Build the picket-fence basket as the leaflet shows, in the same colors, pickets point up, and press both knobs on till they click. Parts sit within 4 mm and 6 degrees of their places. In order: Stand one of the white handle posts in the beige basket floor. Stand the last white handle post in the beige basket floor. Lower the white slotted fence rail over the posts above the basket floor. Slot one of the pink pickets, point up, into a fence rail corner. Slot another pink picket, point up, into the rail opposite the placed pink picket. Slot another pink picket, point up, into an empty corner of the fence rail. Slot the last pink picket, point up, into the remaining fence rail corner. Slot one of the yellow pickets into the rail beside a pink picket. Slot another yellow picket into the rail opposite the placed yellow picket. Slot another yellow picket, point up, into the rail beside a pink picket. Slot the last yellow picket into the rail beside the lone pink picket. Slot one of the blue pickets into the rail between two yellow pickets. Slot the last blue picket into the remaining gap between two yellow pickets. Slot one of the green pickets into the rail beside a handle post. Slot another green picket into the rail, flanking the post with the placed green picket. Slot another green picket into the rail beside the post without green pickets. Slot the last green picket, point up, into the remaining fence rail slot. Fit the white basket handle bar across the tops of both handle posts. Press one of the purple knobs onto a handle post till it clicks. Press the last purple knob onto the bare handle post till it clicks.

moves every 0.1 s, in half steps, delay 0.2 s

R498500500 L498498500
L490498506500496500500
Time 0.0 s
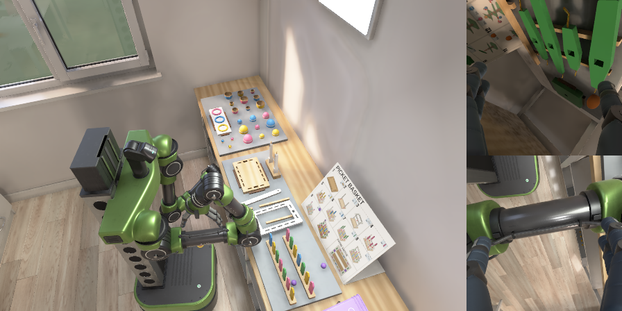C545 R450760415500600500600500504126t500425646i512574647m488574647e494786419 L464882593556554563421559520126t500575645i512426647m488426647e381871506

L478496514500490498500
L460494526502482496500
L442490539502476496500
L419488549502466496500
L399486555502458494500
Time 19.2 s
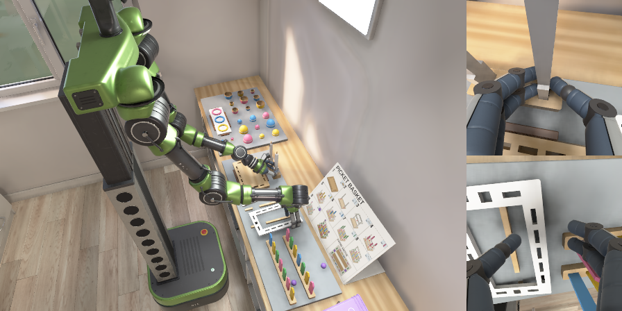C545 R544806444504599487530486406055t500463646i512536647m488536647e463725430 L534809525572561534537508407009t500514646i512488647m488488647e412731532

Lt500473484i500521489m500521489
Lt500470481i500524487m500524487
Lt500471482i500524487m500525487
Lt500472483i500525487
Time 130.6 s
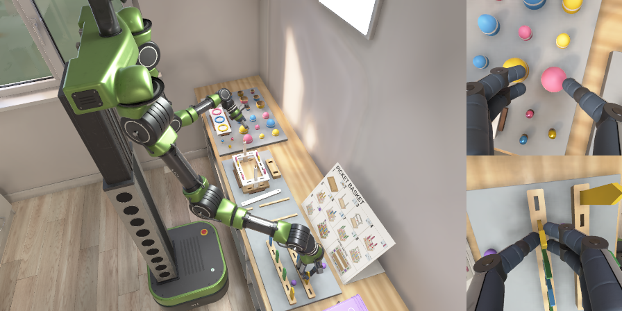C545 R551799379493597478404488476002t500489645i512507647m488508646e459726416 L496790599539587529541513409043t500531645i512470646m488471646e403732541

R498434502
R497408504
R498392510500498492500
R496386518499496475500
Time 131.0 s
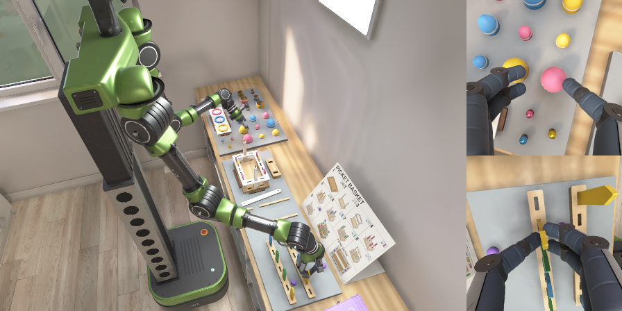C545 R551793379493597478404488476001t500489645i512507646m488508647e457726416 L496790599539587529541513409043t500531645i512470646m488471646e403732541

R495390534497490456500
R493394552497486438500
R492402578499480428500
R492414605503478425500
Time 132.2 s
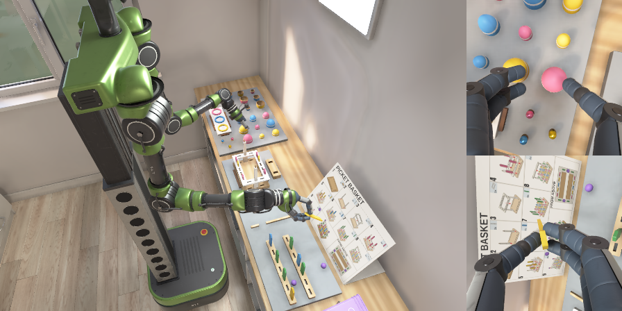C545 R553757426574567494436567463001t500489645i512507646m488508646e414732428 L496790599539587529541513409043t500531645i512470646m488471646e403732541

R485498632521506488500
R481500631520508494500
R479500622518510502500
R473500617519510508500
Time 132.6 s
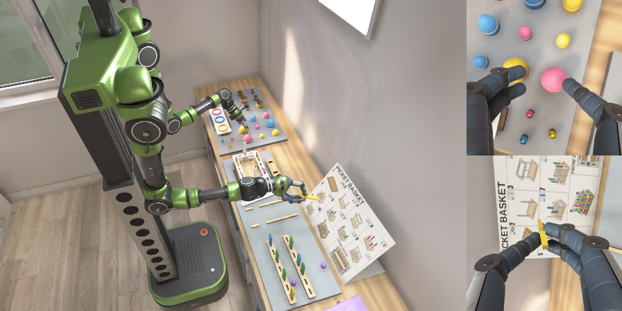C545 R552757444580559500443577473001t500489645i512507646m488508646e412732426 L496790599539587529541513409043t500531645i512470646m488471646e403732541

R468504626517512518500
R459508637515512528500
R449510645512512539500
R441512647508508549500
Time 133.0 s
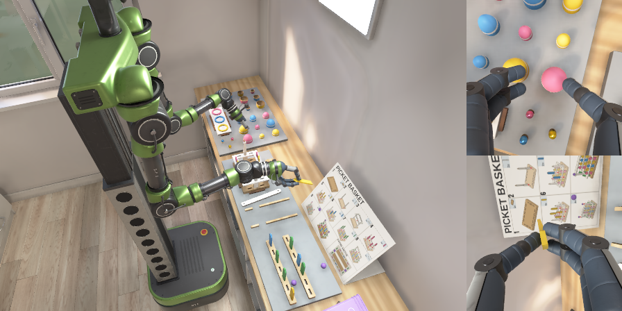C545 R547757468578563501438577486001t500489645i512507646m488508646e419732424 L496790599539587529541513409043t500531645i512470646m488471646e403732541

R431514645504504558500
R423518641499500565500
R416520636492494570500
R414528627484488574500
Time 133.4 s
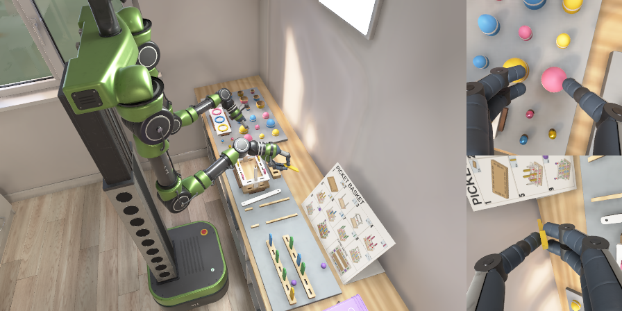C545 R539760490561579500421561493001t500489645i512507646m488508646e427733430 L496790599539587529541513409043t500531645i512470646m488471646e403732541

R419538616476484577500
R431550598470482573500
R450558573468486565500
R467562548473490552500
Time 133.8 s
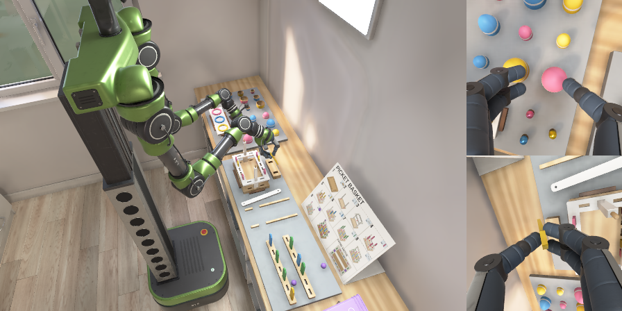C545 R524765512525597495404524485001t500489645i512507646m488508646e440730446 L496790599539587529541512409043t500531645i512470646m488471646e403732541

R483558525483496531500
R490548508
R496530499
R496512497
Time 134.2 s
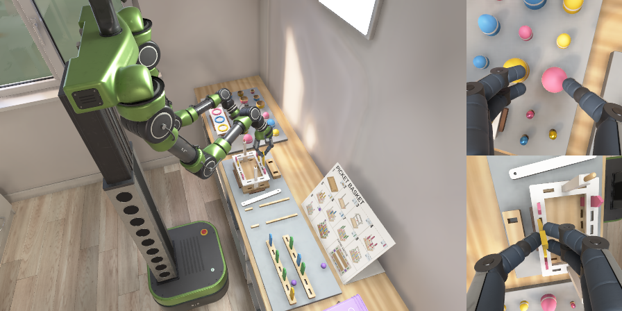C545 R517775522494598479403489477001t500489645i512507646m488508646e451723461 L496790599539588529541512409043t500531645i512470646m488471646e403732541

R498502498
hold
hold
hold
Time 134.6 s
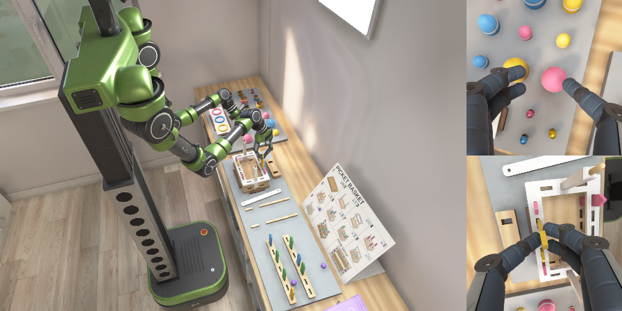C545 R516779523492597479403487477001t500489645i512507646m488508646e451723462 L496790599539587529541512409043t500531645i512470646m488471646e403732540

hold
R499498496
R499498494
hold
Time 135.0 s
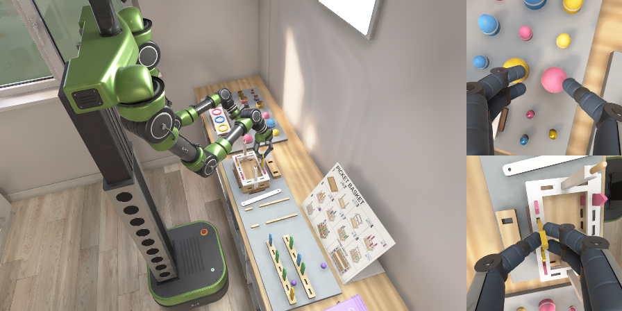C545 R516779523492597479403487477001t500489645i512507646m488508646e451723462 L496790599539587529541512409043t500531645i512470646m488471646e403732541

R501498496
hold
hold
hold
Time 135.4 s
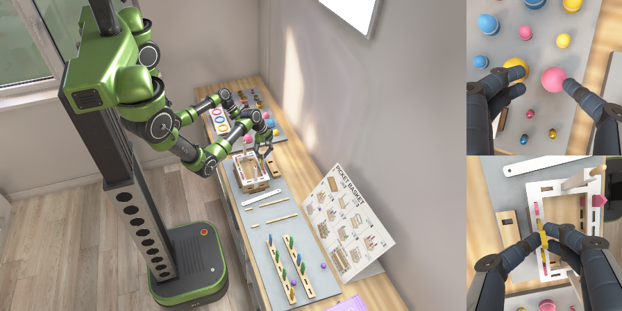C545 R516779522492597479403487477001t500489645i512507646m488508646e451723461 L496790599539587529541512409043t500531645i512470646m488471646e403732541

R498500498500508498500m500491496
R498502498500514498500
R498504498502514498500
R498508498
R498516498
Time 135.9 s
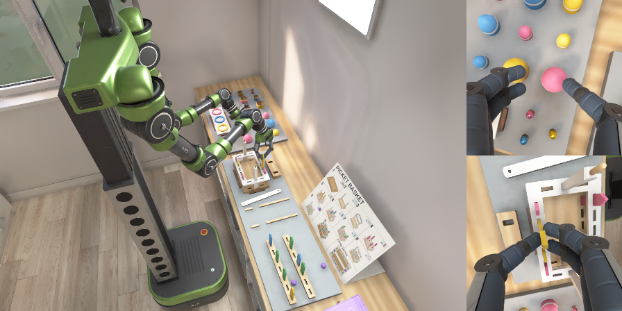C545 R517780522492598479402488482001t500489645i512507646m488508646e451722462 L496790599539587529541512409043t500531645i512470646m488471646e403732541

R498528498
R498544498
R498558498
R498560498
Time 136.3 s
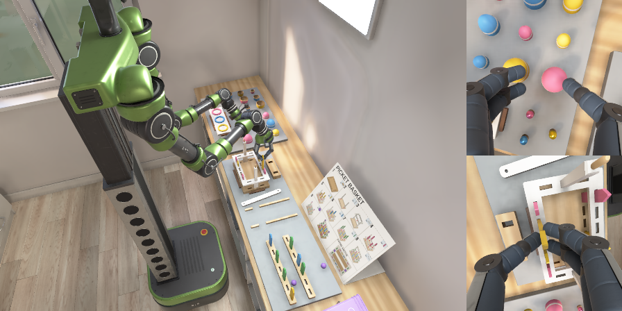C545 R517783522491598480402488484001t500489645i512507646m488508646e451722462 L496790599539587529541512409043t500531645i512470646m488471646e403732541

R498554498
R498540498
R498530498
R498524498
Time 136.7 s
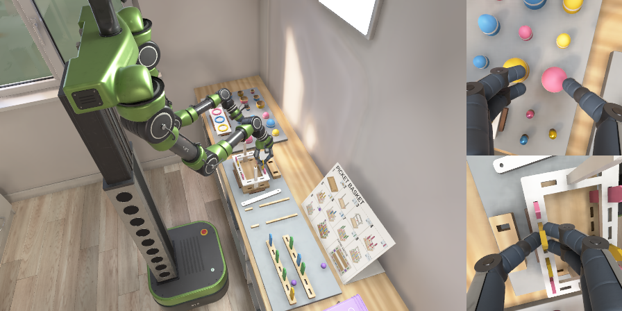C545 R517793522491598480402488484001t500489645i512507646m488508646e452722463 L496790599539587529541512409043t500531645i512470646m488471646e403732541

R498522498
R498516498
hold
hold
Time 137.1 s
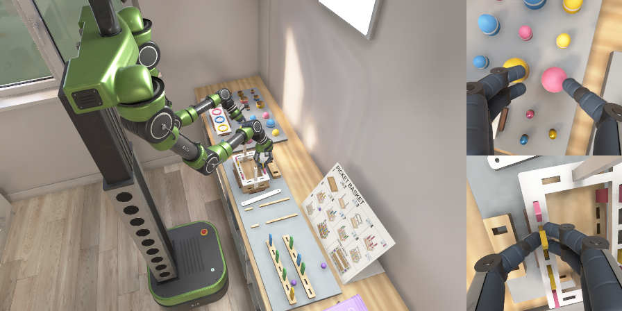C545 R516797522491598480402488484001t500489645i512507646m488508646e453721463 L496790599539587529541512409043t500531645i512470646m488471646e403732540

hold
R498500498t500507497i500495498m500493497
Rt500503499i500498499m500498499
R498502498t500499500i500501500m500501500
R498496498t500498500i500502500m500502500
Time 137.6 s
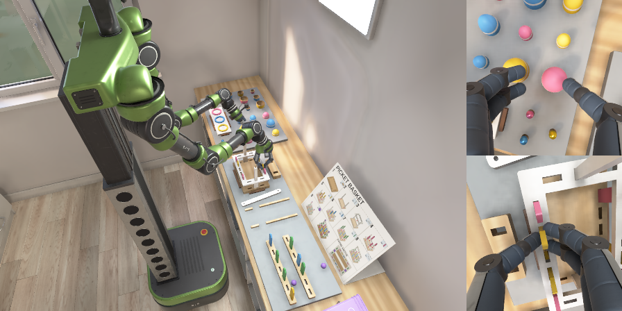C545 R517798522492598480402488484001t500489645i512507646m488508646e453721464 L496790599539587529541512409043t500531645i512470646m488471646e403732540

R498474498t500497500i500503500m500503500
R500446498500500498500t500496500i500504500m500504500
R506420493506500491500t500492500i500509500m500508500
R513408486512502482500t500494500
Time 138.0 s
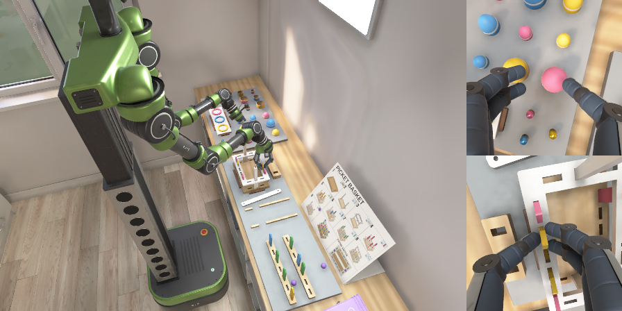C545 R516796522492598480402488484007t500487645i512510647m488511647e452722463 L496790599539587529541512409043t500531645i512470646m488471646e403732541

R535410469522504464500m500506500
R562418448529506447500i500503500m500503500
R584438420530508435500
R594456391525508432500
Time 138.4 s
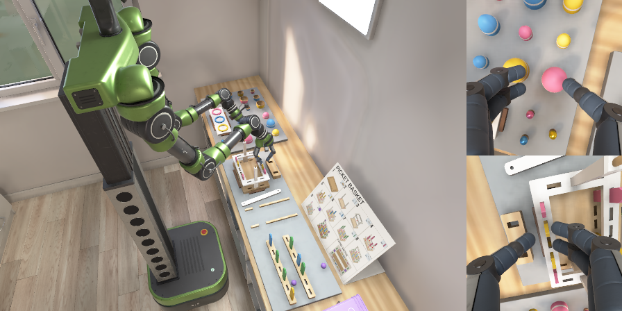C545 R519784521501599486401498484020t500480645i512517647m488518647e448725458 L496790599539587529541512409043t500531645i512470646m488471646e403732540

R583474366516504432500
R564484348510500435500
R541490335502494441500
R523494329497490448500
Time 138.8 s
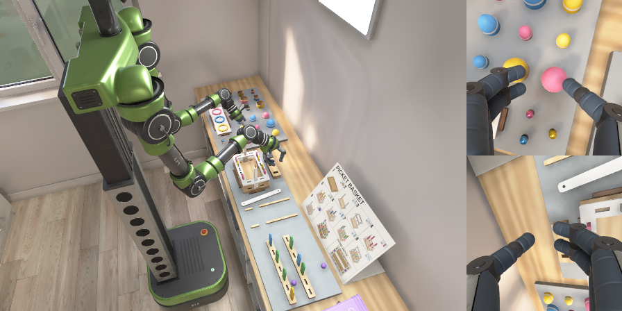C545 R535775506537593500407536491022t500480645i512519647m488519647e438731442 L496790599539587529541512409043t500531645i512470646m488471646e403732541

R512496327493488456500
R505498327489486463500
R501502339487488475500
R499502351485490483500
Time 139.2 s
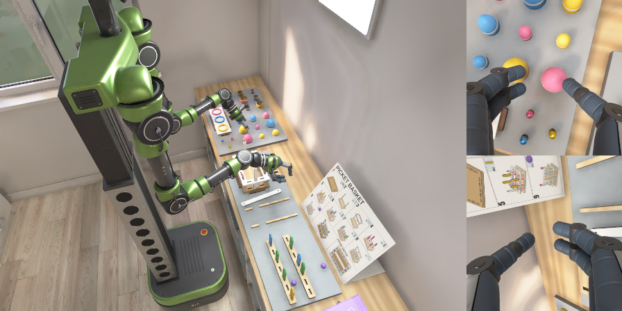C545 R541773478563577502423563488022t500480645i512519647m488519647e422733425 L496790599539587529541512409043t500531645i512470646m488471646e403732541

R497504358486492491500
R495506360484494499500
R495506360483496505500
R494504364484498509500
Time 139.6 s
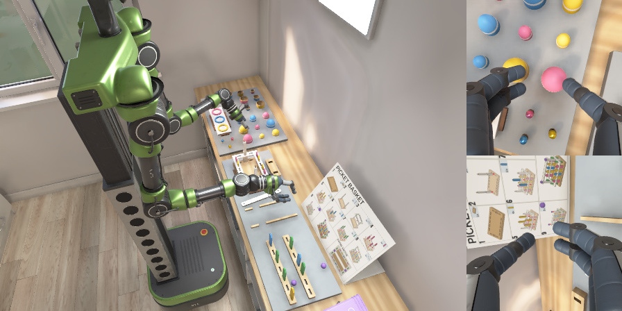C545 R542773449572569501433571477022t500480645i512519647m488519647e407731424 L496790599539587529541512409043t500531645i512470646m488471646e403732541

R493508366485498515500
R491512359483500523500
R489514347481502531500
R485516336482504539500
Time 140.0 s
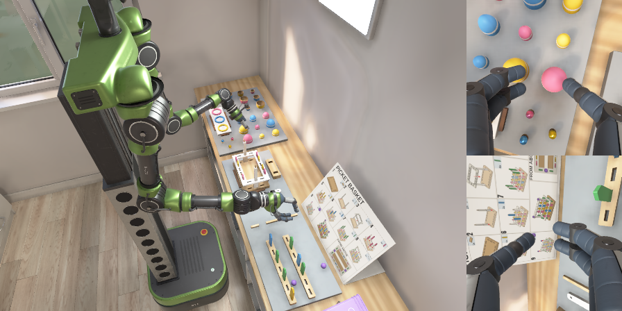C545 R541774429569572497431566470022t500480645i512519647m488519647e405731429 L496790599539587529541512409043t500531645i512470646m488471646e403732541

R484518331482508547500
R483522329487510554500
R484524331488514559500
R487532336493516564500
